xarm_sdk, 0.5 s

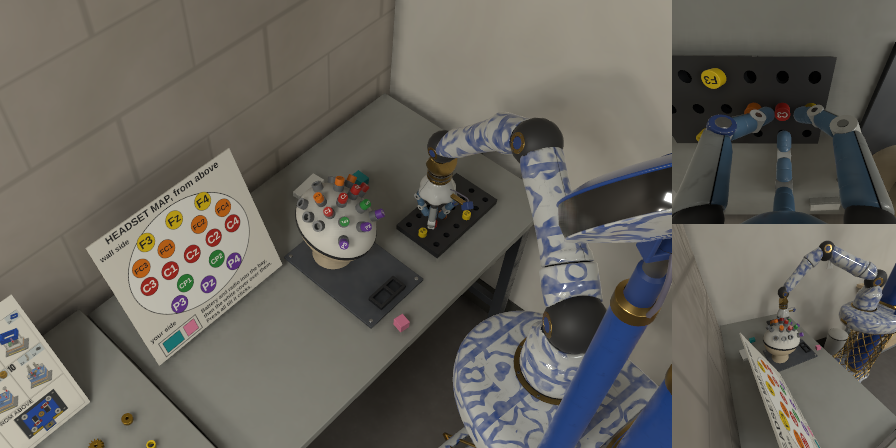R 573 -169 797, 0 0 -100, 36 93 0, 27, tips 0 -21 147, 19 11 146, -18 11 146. Base. Camera -247 762 2331, 49 -37 -79, -61 -79 -1
arm.set_servo_cartesian([573.1, -168.9, 796.5, 179.9, -0.1, 158.7])
arm.set_gripper_position(161)
arm.move_thumb(0.0, -21.5, 146.7)
arm.move_index(18.9, 10.9, 146.3)
arm.move_middle(-18.2, 10.6, 146.0)
base.move(0.0, 0.0, 0.0)

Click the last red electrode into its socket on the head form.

arm.set_servo_cartesian([572.5, -170.7, 788.6, 180.4, 0.0, 158.7])
arm.set_gripper_position(159)
arm.move_thumb(0.0, -20.9, 145.9)
arm.move_index(19.1, 10.9, 146.3)
arm.move_middle(-18.5, 10.6, 146.1)
base.move(-0.1, 0.1, 0.0)
